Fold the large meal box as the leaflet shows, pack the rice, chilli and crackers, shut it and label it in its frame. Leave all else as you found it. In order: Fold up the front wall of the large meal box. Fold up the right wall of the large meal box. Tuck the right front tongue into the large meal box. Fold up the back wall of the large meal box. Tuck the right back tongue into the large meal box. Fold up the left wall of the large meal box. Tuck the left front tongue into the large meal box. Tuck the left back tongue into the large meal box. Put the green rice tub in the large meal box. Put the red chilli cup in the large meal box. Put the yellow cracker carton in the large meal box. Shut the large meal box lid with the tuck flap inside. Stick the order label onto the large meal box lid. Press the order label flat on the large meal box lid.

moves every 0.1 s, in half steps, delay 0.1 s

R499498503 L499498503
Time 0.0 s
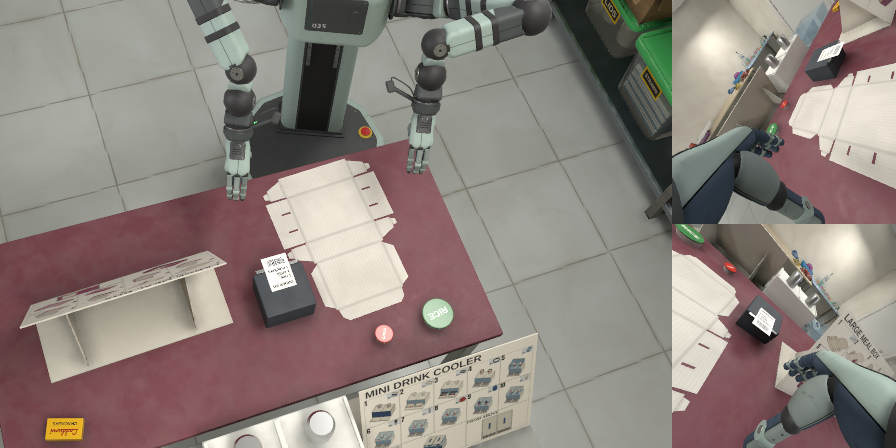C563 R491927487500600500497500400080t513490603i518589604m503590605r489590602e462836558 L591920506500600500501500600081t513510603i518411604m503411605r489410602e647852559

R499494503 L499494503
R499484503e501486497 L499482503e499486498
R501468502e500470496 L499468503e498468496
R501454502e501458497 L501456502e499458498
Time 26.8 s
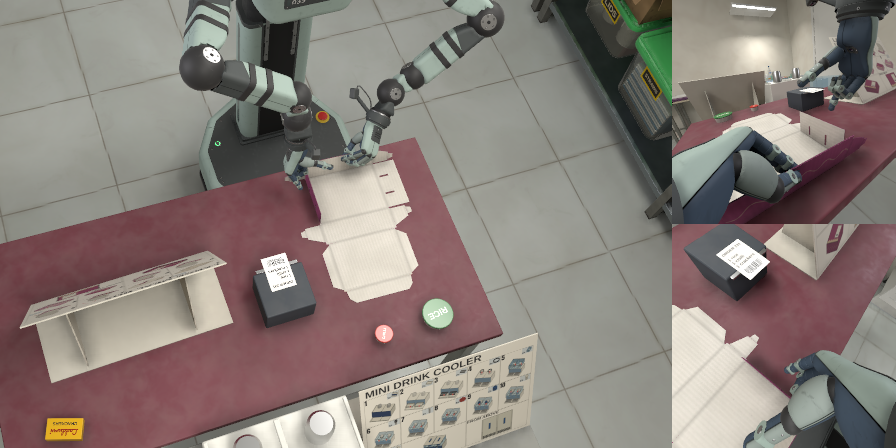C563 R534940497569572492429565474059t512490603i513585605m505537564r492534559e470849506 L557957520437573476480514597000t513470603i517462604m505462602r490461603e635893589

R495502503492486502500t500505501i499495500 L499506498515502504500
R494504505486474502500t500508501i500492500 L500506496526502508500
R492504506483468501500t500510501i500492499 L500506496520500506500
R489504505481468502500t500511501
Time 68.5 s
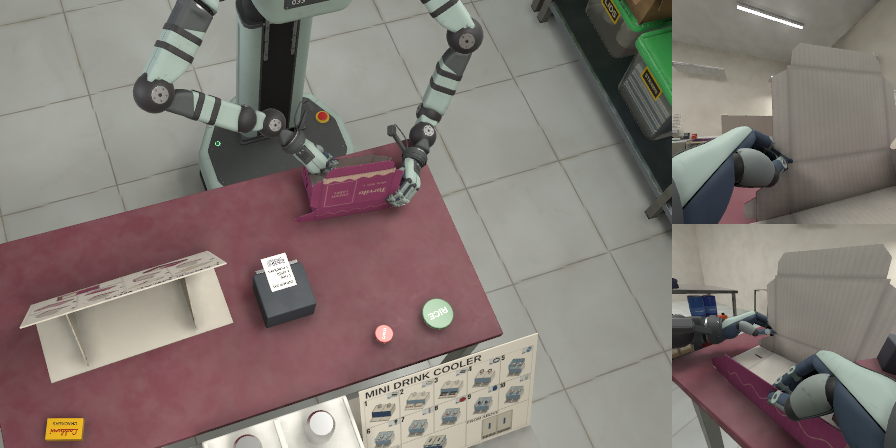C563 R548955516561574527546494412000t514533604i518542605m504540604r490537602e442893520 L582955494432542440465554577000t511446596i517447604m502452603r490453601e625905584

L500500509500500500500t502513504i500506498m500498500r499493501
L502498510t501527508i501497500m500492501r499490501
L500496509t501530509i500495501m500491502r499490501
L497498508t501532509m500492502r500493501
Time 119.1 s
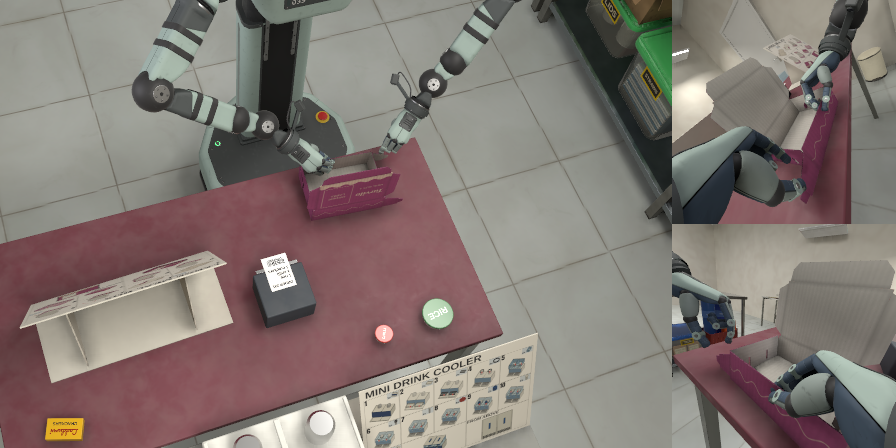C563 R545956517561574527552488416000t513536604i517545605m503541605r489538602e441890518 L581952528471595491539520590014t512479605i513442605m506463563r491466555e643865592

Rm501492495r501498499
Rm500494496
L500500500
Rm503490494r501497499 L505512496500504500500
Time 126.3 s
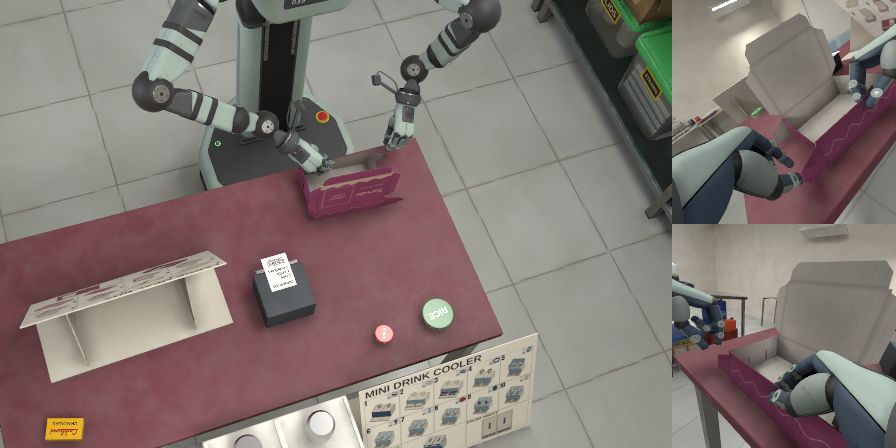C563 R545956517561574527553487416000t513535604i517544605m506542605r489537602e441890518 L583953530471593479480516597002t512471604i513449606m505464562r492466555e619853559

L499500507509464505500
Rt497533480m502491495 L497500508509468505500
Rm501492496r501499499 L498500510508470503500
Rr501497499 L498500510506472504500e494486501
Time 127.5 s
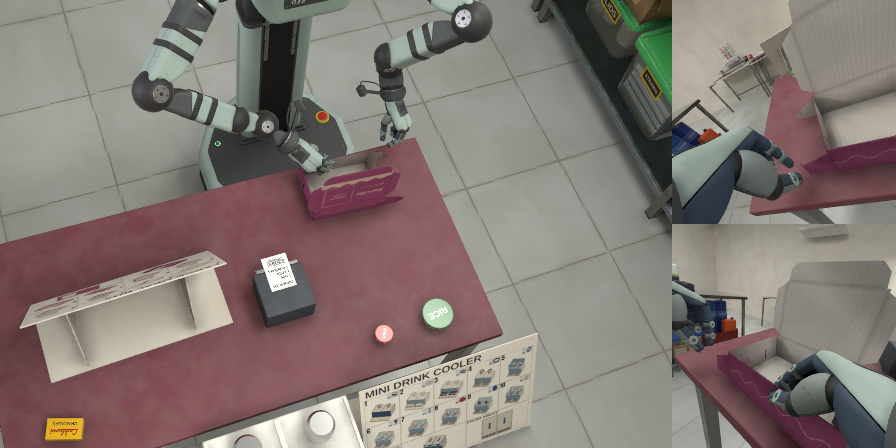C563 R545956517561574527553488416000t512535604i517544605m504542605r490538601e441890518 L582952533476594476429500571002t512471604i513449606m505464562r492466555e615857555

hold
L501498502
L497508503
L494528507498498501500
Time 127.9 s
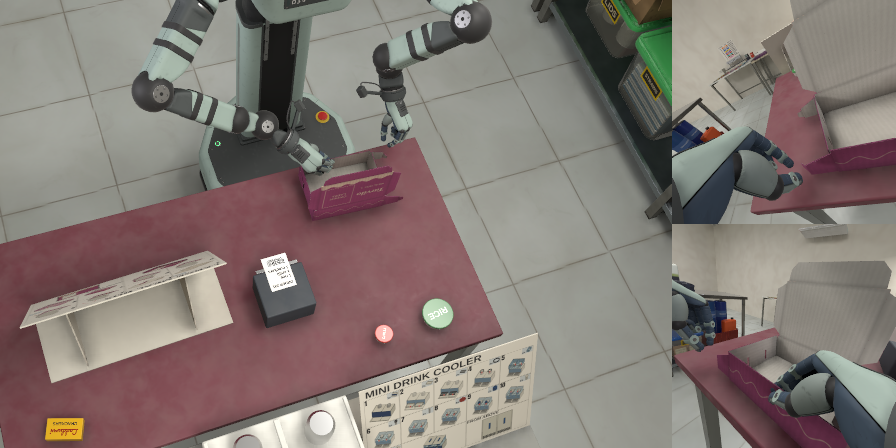C563 R545956517561574527553488416000t512535604i517544605m504542605r489538601e441890518 L583953533477594476429500570002t512471604i513449606m505464562r492466555e614858555

L494542505498496501500
L497540499
L500528491500498500500
L505512478
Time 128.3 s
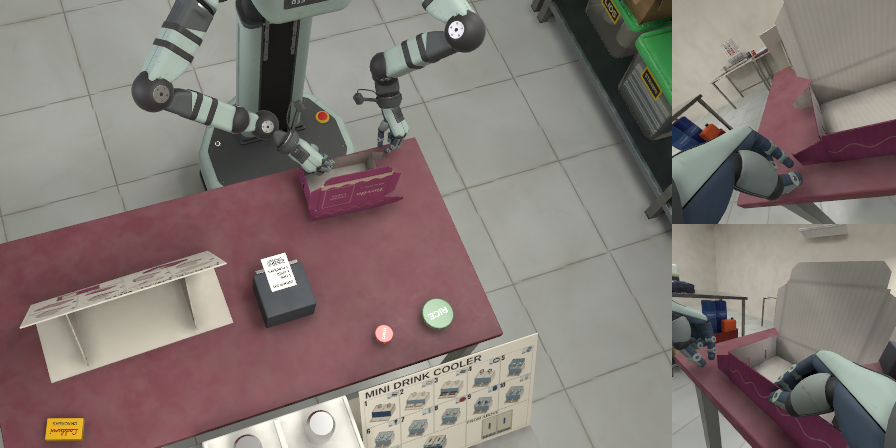C563 R545956517561574528553488416000t512535604i517544605m504542605r489538601e441890518 L582961533477594475427500569002t512471604i513449606m505464562r492466555e613864554

L505502469
L506498464500506500500
L500500467500514500500
L495498469500524500500
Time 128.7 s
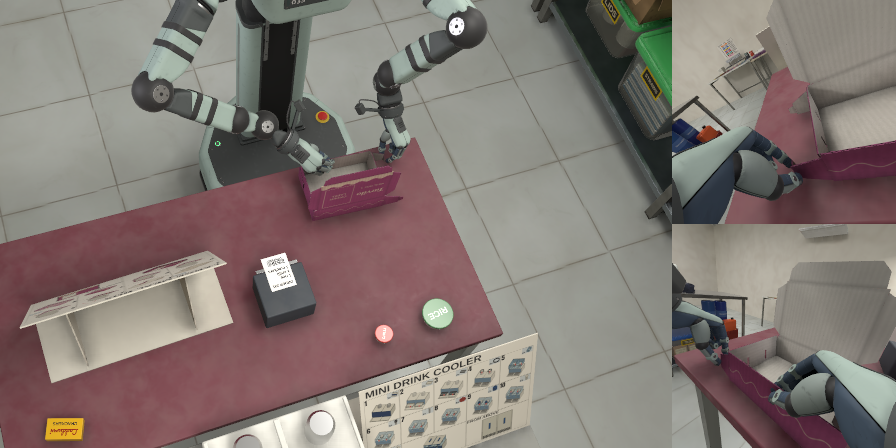C563 R545956517561574528553488416000t512535604i517544605m504542605r489538601e441890518 L583962526476594476429500570003t512472605i513449606m505464562r492466555e613861554

L492498473500532500500
L491496476500536500500t501500500
L492496482498538501500
Rt498533480 L494498487499538503500
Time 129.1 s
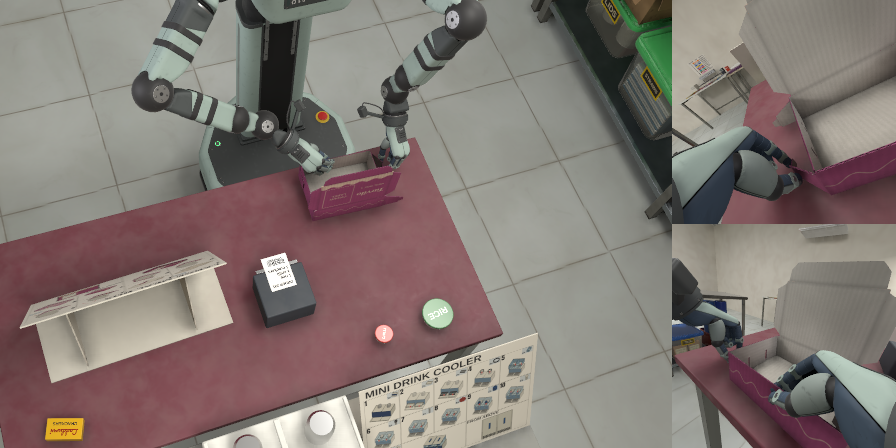C563 R545956517561574528553488416000t512535604i517544605m504542605r489538601e441890518 L581962520471594483451500587003t512472605i513449606m505464562r492466555e610852553

L497498493499536503500
L496498495498536501500t501500500
L495498498500538500500
L496498500500538500500
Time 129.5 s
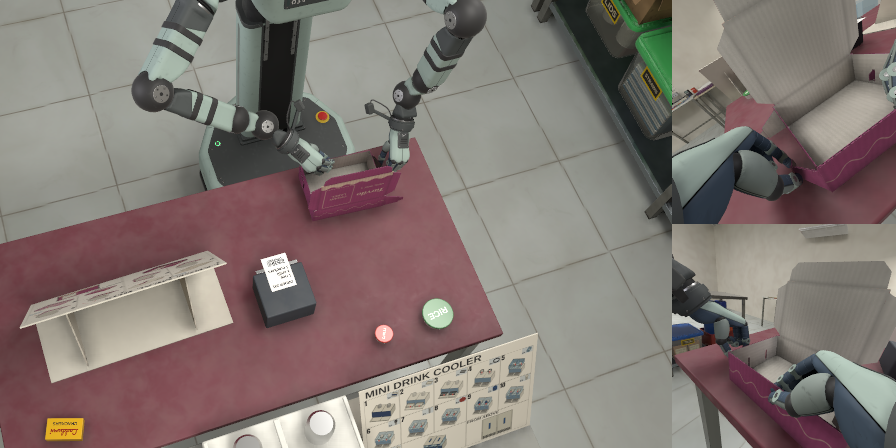C563 R545956517561574527553488416000t512535604i517544605m504542605r489538601e441890518 L580962519468594491473500596003t512472605i513449606m505464562r492466555e609851553

L495498503498536501500
L495498503499536503500
L495498504501536502500t500497500i501505500
L496500506500534500500t500495500i501506500
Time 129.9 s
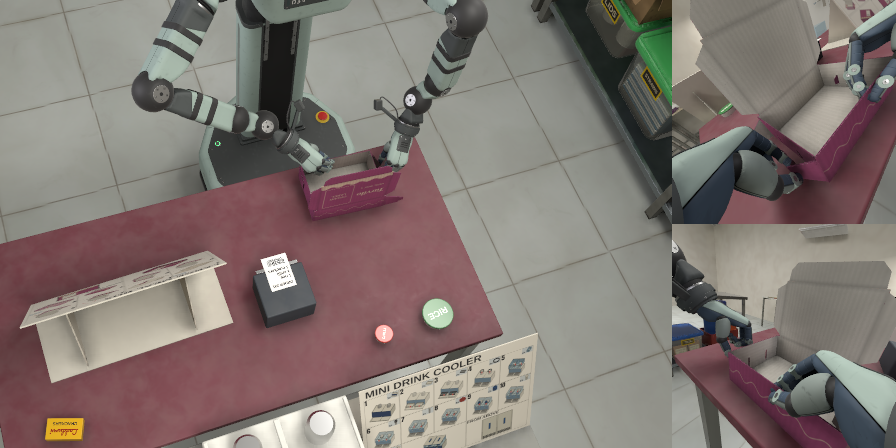C563 R545956517561574527553488416000t512535604i517544605m504542605r489538601e441890518 L579962519466594500501500600003t513472605i513449606m505463562r492466555e610851553

L495500504500534500500i501504500
L497500503500530500500t500498499i500504498
L499500503500526500500t501495498i501507497m500500498r500500499
L500500500500526500500m500500497r500500497
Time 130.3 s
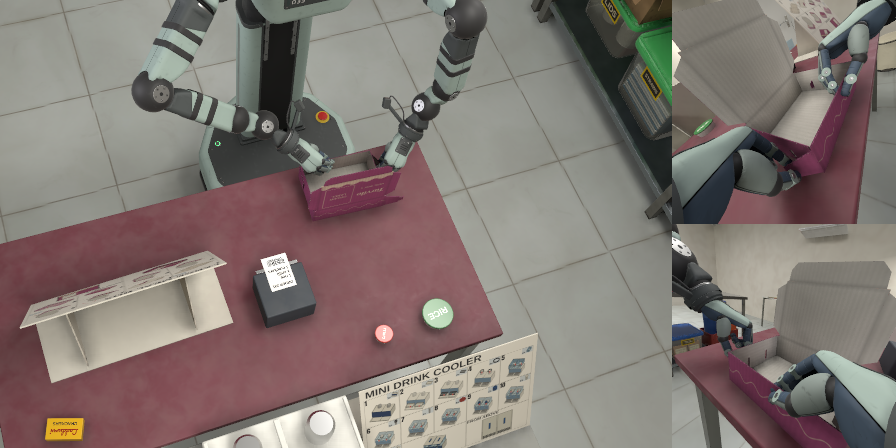C563 R545956517561574527553488416000t512535604i517544605m504542605r489538601e441890518 L579962520467594508525500597000t512468604i514454605m505463562r492466555e610851553

L500500500500526500500t502495498
L502498499500526500500m500500497
L503498501500520500500t501495498m500500497r500500498
L500498500500510500500r500500498
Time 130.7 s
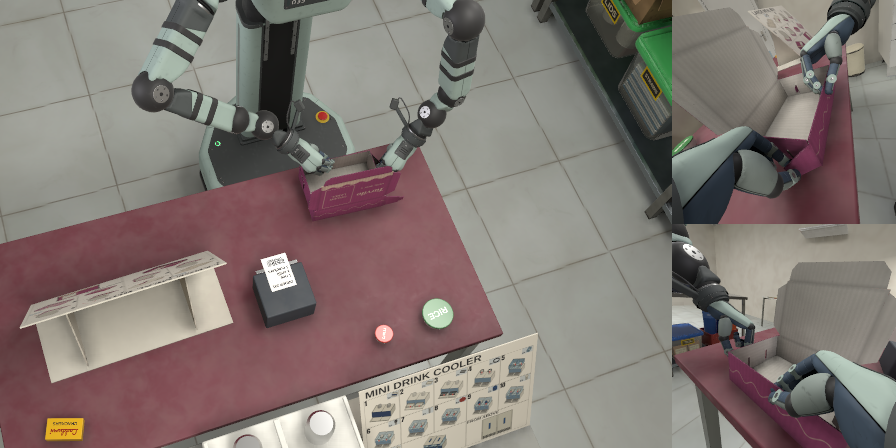C563 R545956517561574527553488416000t512535604i517544605m504542605r489538601e441890518 L579962520469594514543500590000t513467604i514456605m505463559r492466553e609853552

L500498500t500497499i500502499m500500499r500500499
L503498501500498500500t500499500i500501500m500500502r500500501
L506498499500496500500t500501500i500499500m500500502
L508498498t500501500
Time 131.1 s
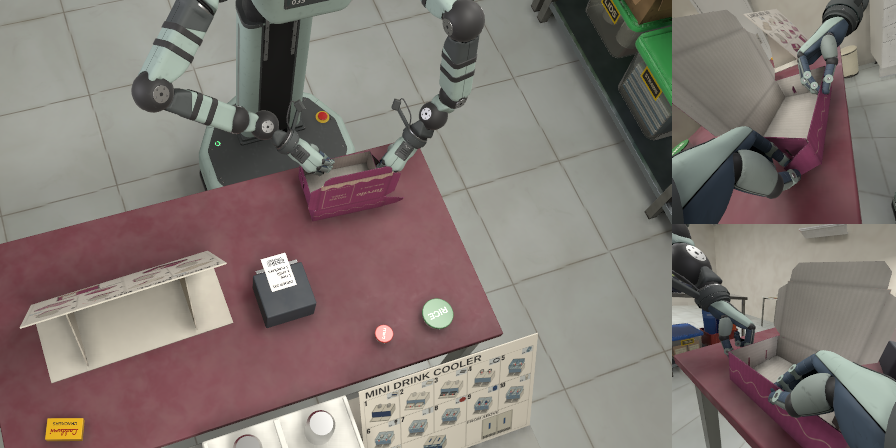C563 R545956517561574527553487416000t512535604i517544605m504542605r489538601e441890518 L579962520470594515544500590000t513468604i514455605m505463558r492466552e609853552

L512498497500500500500t500501500i500499500
L517500494500506500500t500501500i500499500
L519500498500508500500i500499500
L517500508
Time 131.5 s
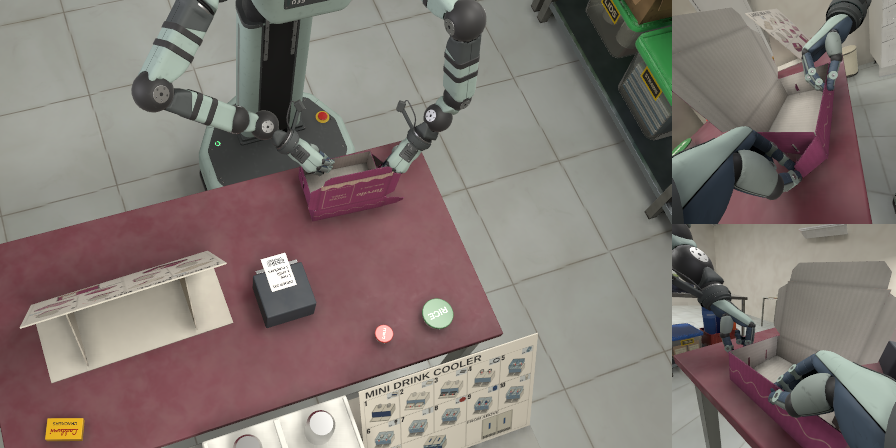C563 R545956517561574527553487416000t512535604i517544605m504542605r489538601e441890518 L582962519470594516546500589000t513469604i514454605m505463559r492466552e610853553

L517498518500498500500t500501500i500497500m500500501r500500502
L518500525500496500500i499496500m500500502
L515500528498494501500t499502501r500500502
L512500530500492500500i499498501m500500502
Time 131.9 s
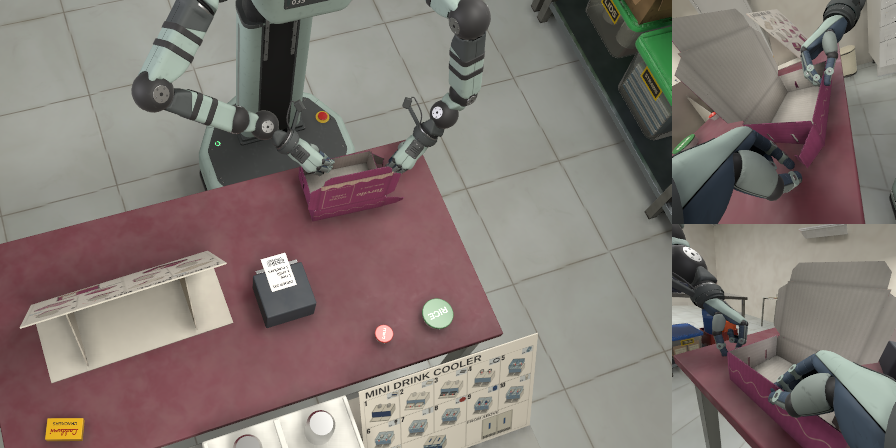C563 R545956517561574527553487416000t512535604i517544605m504542605r489538601e441890518 L586962522470594515545500589000t513470604i514452605m505463561r492466554e612853554

L507498530500492500500i500499501r500500501
Rt499533479i499476485m500494496 L495498528500494500500
L486498526500494500500
L481498526500494500500
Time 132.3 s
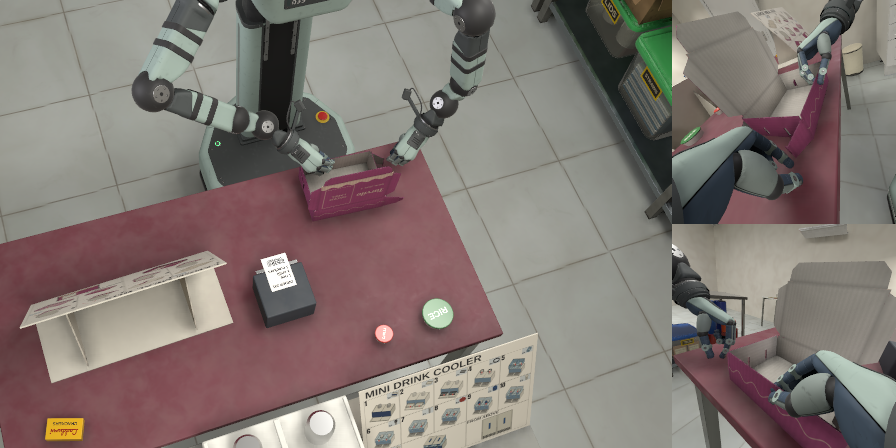C563 R545956517561574527553487416000t513535604i517544605m505542605r489538601e441890518 L586962528469594514540500591003t512472605i513450606m505463562r492466555e615852556

L484500523500494500500
hold
L497500503
hold
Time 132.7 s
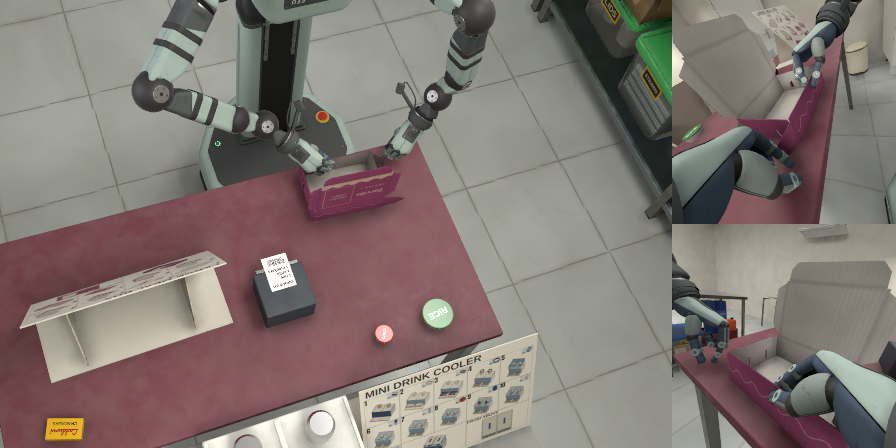C563 R545956517561574527553487416000t513536604i517544605m505542605r489538601e441890518 L584962532468594513537500593003t512472605i513450606m505463562r492466555e615852556

hold
R500504504495498498500 L485500496500504500500
R498504505489498496500 L475500489502506504500
L480500481502494510500
L492500477505476515500
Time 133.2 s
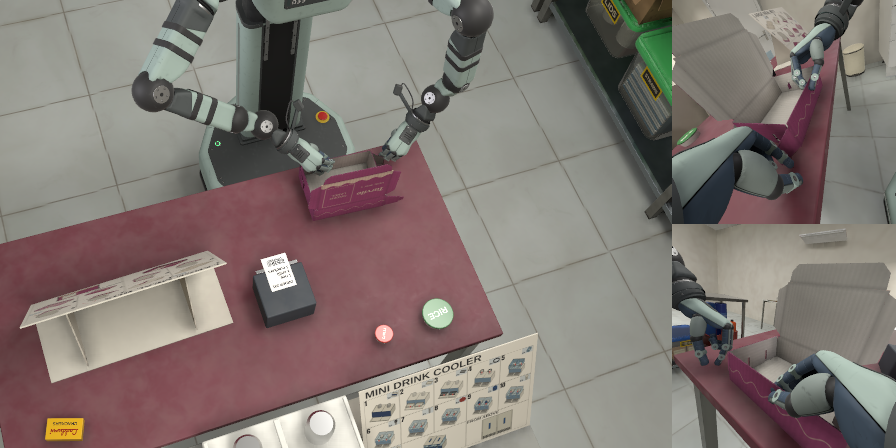C563 R545956517563574525553483417000t513536604i517545605m505542605r489538601e441891519 L581962530468594514539500592003t512472605i513450606m505463562r492466555e613852555

L498500477506468517500
L498500481504468518500i499499500
L495500485502468519500
L494500487502468519500
